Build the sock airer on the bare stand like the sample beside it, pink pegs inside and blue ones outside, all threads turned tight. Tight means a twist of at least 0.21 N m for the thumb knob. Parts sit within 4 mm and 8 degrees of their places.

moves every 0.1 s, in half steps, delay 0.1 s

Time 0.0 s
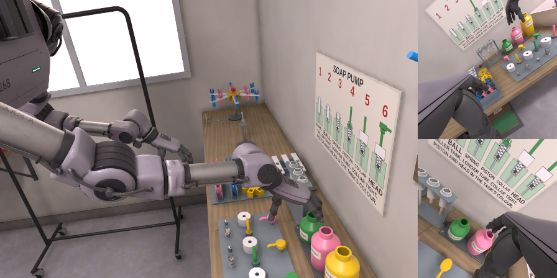C527 R535645407500600500600500505096t515488623i526605624m505606625r484606622l460602603e442572367 L446645487500600500400500495096t515512623i526395624m505394625r484394622l460398603e344576480

hold
R503492490500506500500
R509480471498514500500
R514462446496524500500
R517444424496534500500
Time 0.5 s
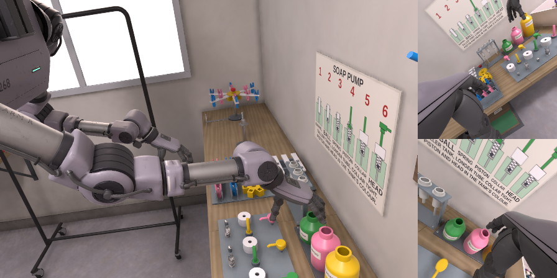C527 R537641402500600499600500495096t515488623i526605624m505606625r484606622l460602603e441574367 L446645487500600500400500495096t515512623i526395624m505394625r484394622l460398603e344576480

R513430406496544500500
R506422397496552500500
R494414394498556498500
R484410395500558496500
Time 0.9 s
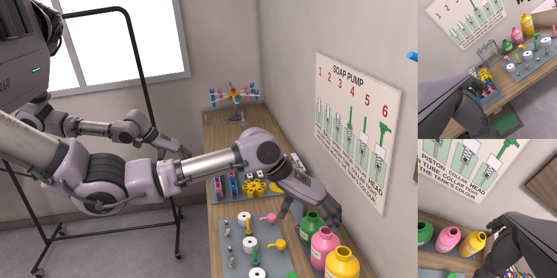C527 R538625381500600498592499461096t515488623i526605624m505606625r484606622l460602603e437577363 L447645487500600500400500495096t515512623i526395624m505394625r484394622l460398603e344576480

R472410397501560494500
R460410400503562494500
R449408405505566491500
R438412413507566489500
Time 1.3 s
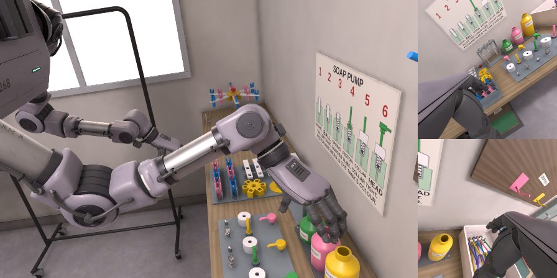C527 R529604359506600500562496422096t515488623i526605624m505606625r484606622l460602603e433581360 L446645487500600500400500495096t515512623i526395624m505394625r484394622l460398603e344576480

R428434414503566490500
R417470411497564490500
R416512413487558493500
R414542413479554496500
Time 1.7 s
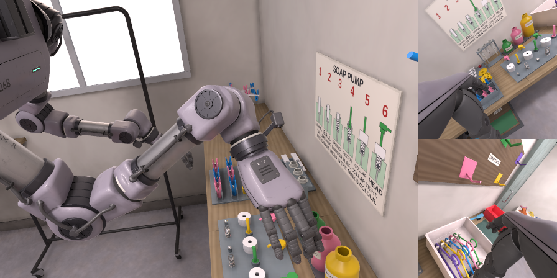C527 R515599342513599495527492404096t515488623i526605624m505606625r484606622l460602603e425585357 L447645487500600500400500495096t515512623i526395624m505394625r484394622l460398603e344576480

R412552416471550497500
R406550416467548496500
R398542417465548492500
R394532416461546490500
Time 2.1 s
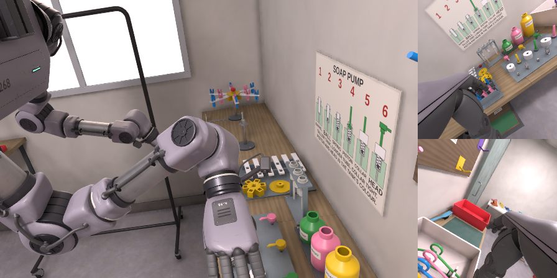C527 R493609322511594467488469406096t515488623i526605624m505606625r484606622l460602603e411590355 L446645487500600500400500495096t515512623i526395624m505394625r484394622l460398603e344576480

R392518420456540489500
R389510424454538489500
R383498429450534486500
R386486435448530484500
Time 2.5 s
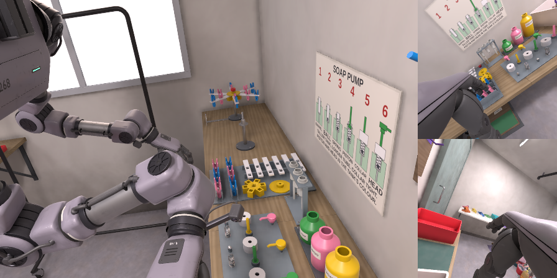C527 R473610307507580441464447423096t515488623i526605624m505606625r484606622l460602603e395592353 L446645487500600500400500495096t515512623i526395624m505394625r484394622l460398603e344576480

R382472439444526484500
R383460445440522483500
R384450455437514481500
R389440466435508481500
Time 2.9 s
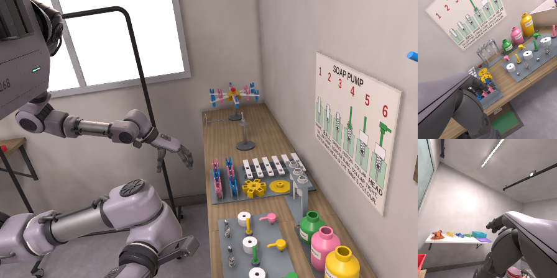C527 R448601295505549413446428456096t515488623i526605624m505606625r484606622l460602603e376591351 L446645487500600500400500495096t515512623i526395624m505394625r484394622l460398603e344576480

R393430476433502481500
R400422485431496482500
R407418499434490483500
R415414510434484485500
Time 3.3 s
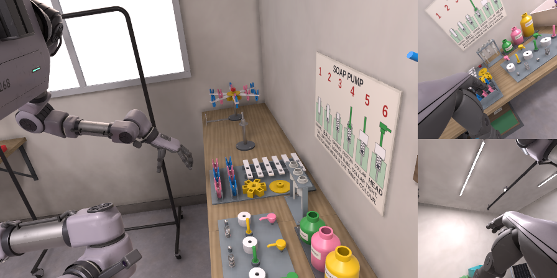C527 R427583291511504401436424490096t515488623i526605624m505606625r484606622l460602603e358585349 L446645487500600500400500495096t515512623i526395624m505394625r484394622l460398603e344576480

R424412521434478487500
R433414530436472489500
R440418539439466491500
R447420548441462493500
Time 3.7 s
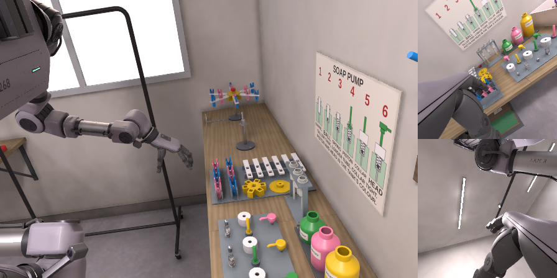C527 R414564297527460412430429510096t515488623i526605624m505606625r484606622l460602603e342576348 L446645487500600500400500495096t515512623i526395624m505394625r484394622l460398603e344576480

R452422556441456497500
R459428561446454500500
R463438563450454502500
R465446564454454503500
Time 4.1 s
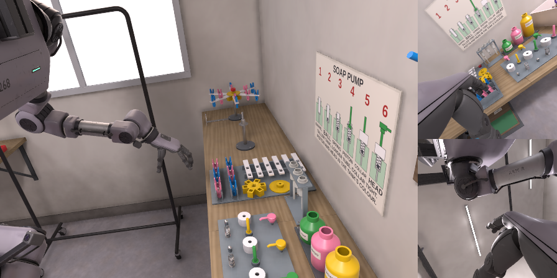C527 R405547311550432446425435513096t515488623i526605624m505606625r484606622l460602603e329564345 L446645487500600500400500495096t515512623i526395624m505394625r484394622l460398603e344576480

R474460553464462504500
R481470542474468503500
R491482525484480502500
R495492513492492501500
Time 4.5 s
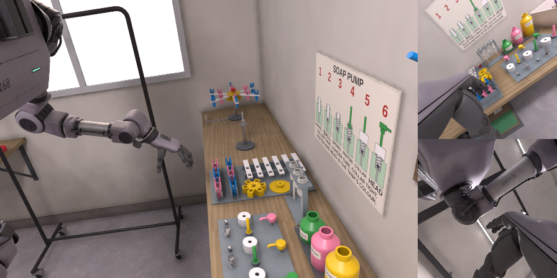C527 R402540321561426472424435508096t515488623i526605624m505606625r484606622l460602603e322556344 L446645487500600500400500495096t515512623i526395624m505394625r484394622l460398603e344576480

R498498504496498500500
hold
hold
L500498500500502500500
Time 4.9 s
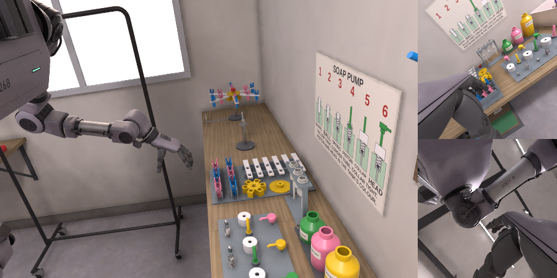C527 R401540321561425474425435509096t515488623i526605624m505606625r484606622l460602603e322556343 L446645487500600500400500495096t515512623i526395624m505394625r484394622l460398603e344576480

L500492496500510500500
L499484490500518500500
L498476486500530500500
L500468482500540500500
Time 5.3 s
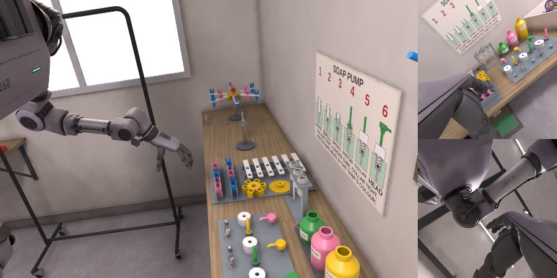C527 R401540321561425474425435509096t515488623i526605624m505606625r484606622l460602603e322556343 L446642485500600500400500508096t515512623i526395624m505394625r484394622l460398603e344574484

L500466482500542500500
L500466482500540500500
L498474484498532500500
L499482490498522500500
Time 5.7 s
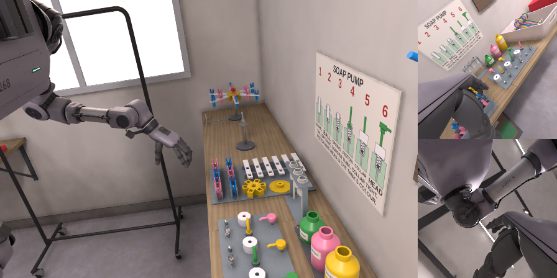C527 R401540321561425474425435509096t515488623i526605624m505606625r484606622l460602603e322556343 L446636481500600500406500535096t515512623i526395624m505394625r484394622l460398603e345568495

L499492494
hold
L500500500500500500500
hold
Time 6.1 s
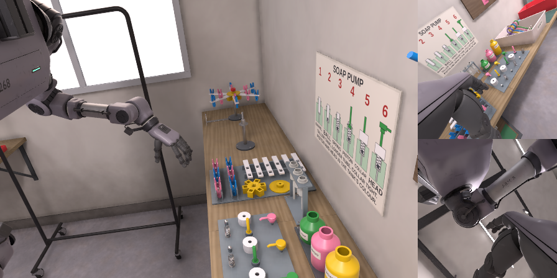C527 R401540321561425474425435509096t515488623i526605624m505606625r484606622l460602603e322556343 L446635481500600500408500539096t515512623i526395624m505394625r484394622l460398603e346567497

hold
hold
hold
B505501502
B514503505
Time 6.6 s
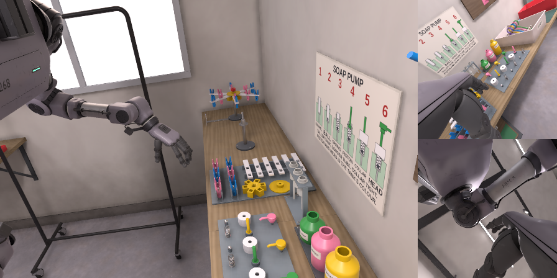C527 R402540321562425474425435509096t515488623i526605624m505606625r484606622l460602603e323556343 L446635481500600500408500539096t515512623i526395624m505394625r484394622l460398603e346567497

B526506508
B536508512
B545510515
B553512518
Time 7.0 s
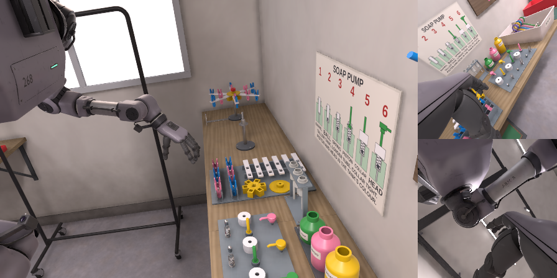C527 R418540326562426476424435506096t515488623i526605624m505606625r484606622l460602603e338556345 L457635487500600500407500536096t515512623i526395624m505394625r484394622l460398603e356567500

B559514520
B563515521
L500500500 B567516523
B569516523
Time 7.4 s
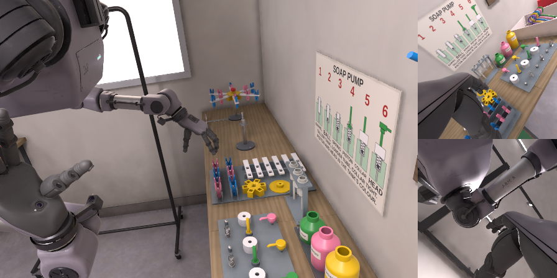C527 R447540336564425480424435501096t515488623i526605624m505606625r484606622l460602603e366556350 L477635499501600500405500530096t515512623i526395624m505394625r484394622l460398603e375567506

B569517524
B566516522
B563515521
B557513519
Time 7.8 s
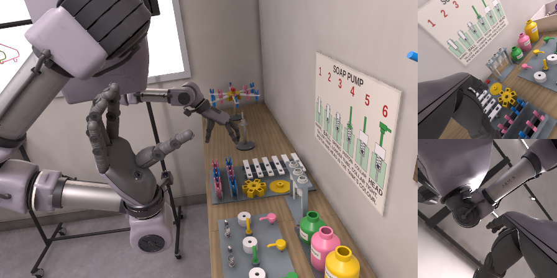C527 R479540349565425484424435496096t515488623i526605624m505606625r484606622l460602603e397556358 L498635513501600500403500524096t515512623i526395624m505394625r484394622l460398603e396567513

B551512518
B542510515
B533508511
B523505508
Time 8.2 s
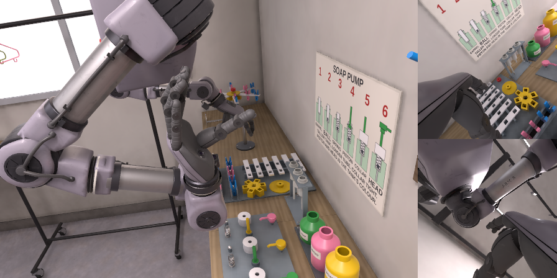C527 R499540359565425487424435493096t515488623i526605624m505606625r484606622l460602603e417556364 L511635524500600500402500519096t515512623i526395624m505394625r484394622l460398603e409567519

B513502504
hold
hold
hold
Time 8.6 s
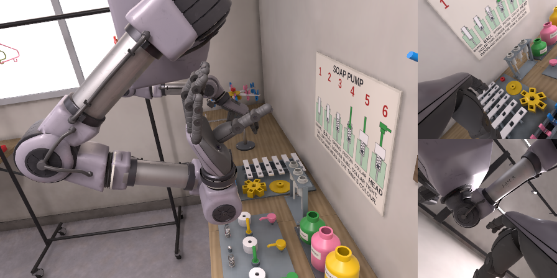C527 R502540360565425488424435493096t515488623i526605624m505606625r484606622l460602603e420556365 L513635525500600500402500519096t515512623i526395624m505394625r484394622l460398603e411567520

hold
hold
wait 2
R500508500e500508500 L500508500e500508500
R500516500e500516500 L500516500e500516500
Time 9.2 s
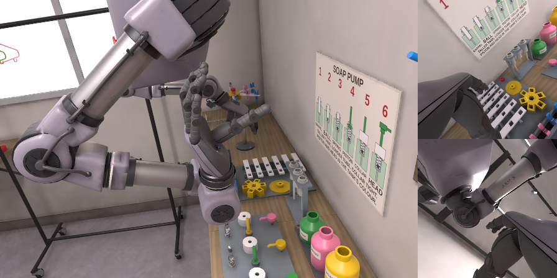C527 R502541360565425488424435493096t515488623i526605624m505606625r484606622l460602603e420556365 L513635525500600500402500519096t515512623i526395624m505394625r484394622l460398603e411568520

R500518500e500518500 L500518500e500518500
hold
hold
hold
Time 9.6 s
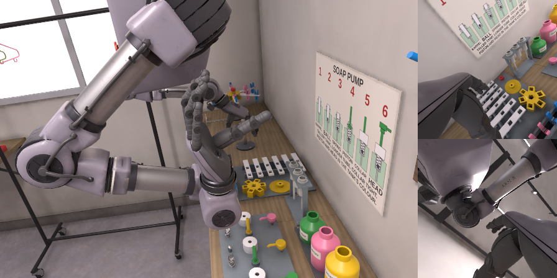C527 R502543360565425488424435493096t515488623i526605624m505606625r484606622l460602603e420559365 L513637525500600500402500519096t515512623i526395624m505394625r484394622l460398603e411570520

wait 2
Lm500508500r500502500
Lm500530494r502525500l502510504
Lm500553474r505555484l508539504
Li500501500m500551453r504559458l512561482
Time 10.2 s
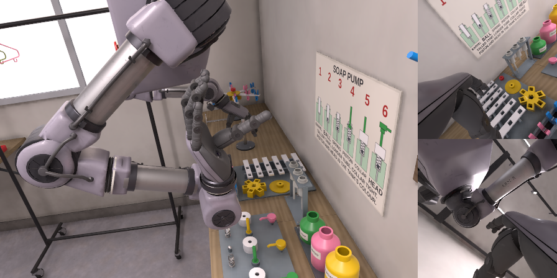C527 R502543360565425488424435493096t515488623i526605624m505606625r484606622l460602603e420559365 L513637525500600500402500519092t515512623i526395624m505415623r485409622l462404606e411570520

Lm500530457r502538446l510551455
Lr500511464l504524457
Lr500502484
Lm500501498r500500495l500500493
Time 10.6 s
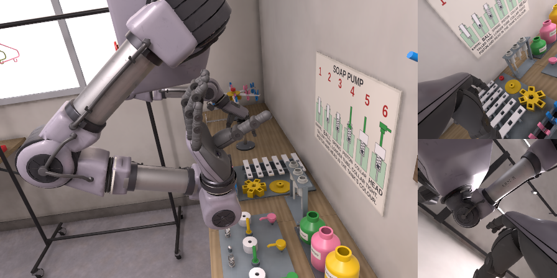C527 R502543360565425488424435493096t515488623i526605624m505606625r484606622l460602603e420559365 L513637525500600500402500519071t515512623i526396625m505456576r489459570l473463565e411570520

L502504498t500498500i499506501r500501497l500500496
L503516488500502500500t500495501i499509501
L507532475500504500500t500492501i499508501
L511550458500506500500t500492501i500506500l500500499
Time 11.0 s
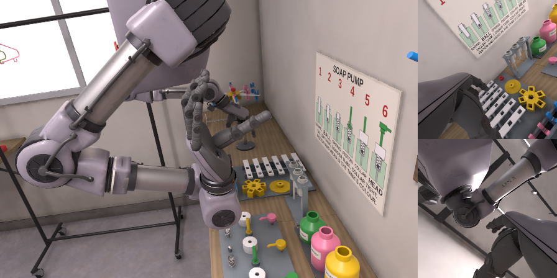C527 R502543360565425488424435493096t515488623i526605624m505606625r484606622l460602603e420559365 L513640524500600500402500520064t515509624i525403626m505457575r489460566l473463560e412574514

L514564446500508500500t500493500i500505500
L517576436500510500500t500494500
L517578434500510500500t500492501i499508501m500500499r500500499l500500499
L517580434500510500500t500498500i500501500m500499500r500500501l500499500
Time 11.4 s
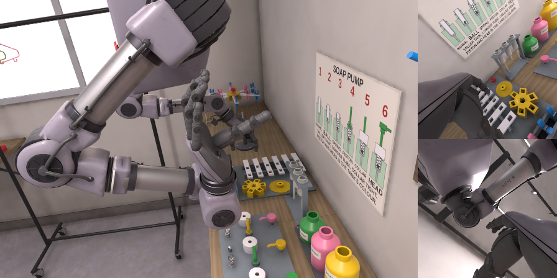C527 R502543360565425488424435493096t515488623i526605624m505606625r484606622l460602603e420559365 L516654512500600500403500526052t515500624i525409626m505457574r489460566l473463559e421585492

L517578438500510500500i500499500r500500501l500500501
L516576444500510500500r500500501l500500501
L513572454500508500500i500498500
L505560473m500501500
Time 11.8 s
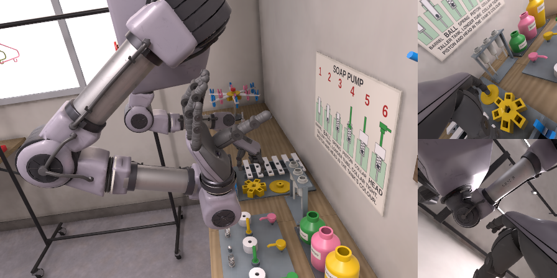C527 R502543360565425488424435493096t515488623i526605624m505606625r484606622l460602603e420559365 L520670499500600500405500533051t515498624i524409626m505456574r489460567l473462560e431590480

L501544492
L500524500
L500508502
hold
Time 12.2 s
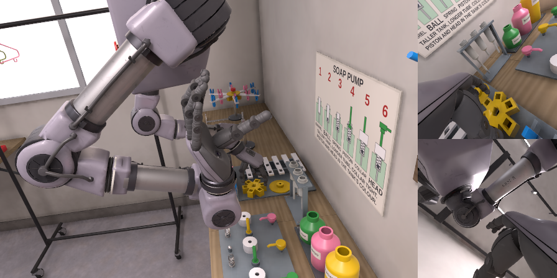C527 R502543360565425488424435493096t515488623i526605624m505606625r484606622l460602603e420559365 L520678497500600500406500533051t515498624i525409626m505457574r489460567l473462560e433591479

hold
L500500500
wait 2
L500502500t500499500
L498516498t500495500i500503500
L498528498t500492500i500506500
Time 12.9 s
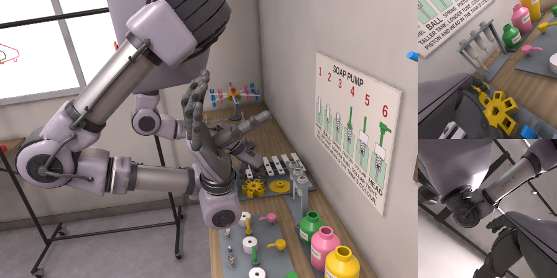C527 R502543360565425488424435493096t515488623i526605624m505606625r484606622l460602603e420559365 L520679497500600500406500533049t515497624i524409626m505457574r489460567l473462560e434591479

L498528498t500490500i499509500
L500520500t500489500i499511500
L500512500t500490500i499511500
L500506500500502502500t500496500i500503500m500500499r500500499l500500499
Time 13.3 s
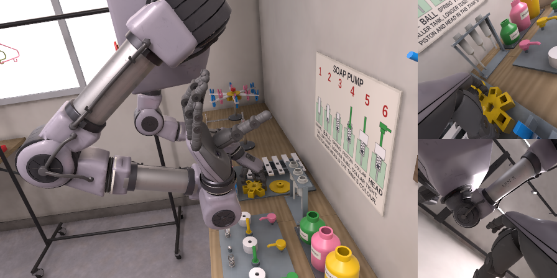C527 R502543360565425488424435493096t515488623i526605624m505606625r484606622l460602603e420559365 L520683497500600500406500533035t515488624i524418626m505457574r489460567l473462560e436591480

Lt501488499i499511499m500500497r500500497l500500497
Lt502480497i498519496
Lt502479497i498520496m500500497r500500497l500500497
Lt503476496i498524495m500500497r500500497l500500498
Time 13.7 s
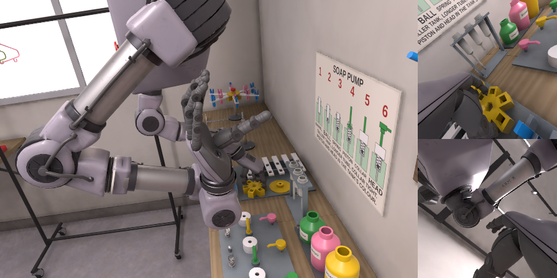C527 R502543360565425488424435493096t515488623i526605624m505606625r484606622l460602603e420559365 L520684497500600500406500534033t514486624i523420625m505457571r489460563l473462557e436592480

Lm500500497r500500497l500500498
Lt504476495m500500497r500500497l500500498
Li498524495m500500497r500500497l500500498
hold
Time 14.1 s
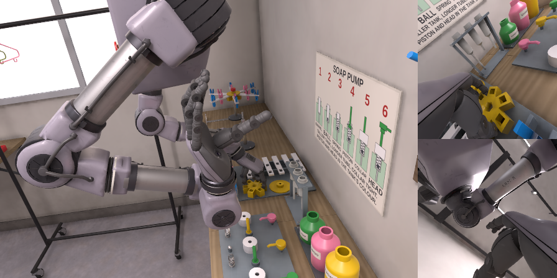C527 R502543360565425488424435493096t515488623i526605624m505606625r484606622l460602603e420559365 L520684497500600500406500534032t513485624i523420625m505457568r489460560l473462554e436592480

L498498498t504476496m500500497r500499497l500499498
L498480500
L500458502
L501434510500498500500t505475495i498525495m500499498r500499499l500499499
